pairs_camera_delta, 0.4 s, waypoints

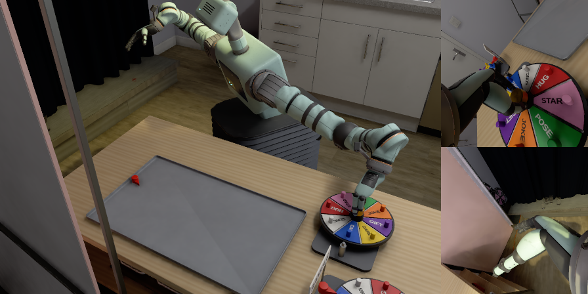R -355 -424 1724, -26 85 -45, -83 4 55, 81, tips 13 -10 103, 18 89 104, 3 90 105. L 375 168 1121, 2 80 60, 59 -49 64, 15, tips 13 -20 104, 12 -59 105, 6 -36 56. Base. Camera 881, -2 -81 -59

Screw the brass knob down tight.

R: position x=+0 y=+0 z=+0 | L: position x=+0 y=-1 z=-1 rotation rx=+0.2 ry=+22.8 rz=+16.8 grip=+3 thumb thumb_x=+1 thumb_y=+2 thumb_z=+0 index index_x=+0 index_y=-3 index_z=+0 middle middle_x=+0 middle_y=+0 middle_z=+1 | base forward=+0 left=+0 turn_left=+0.0
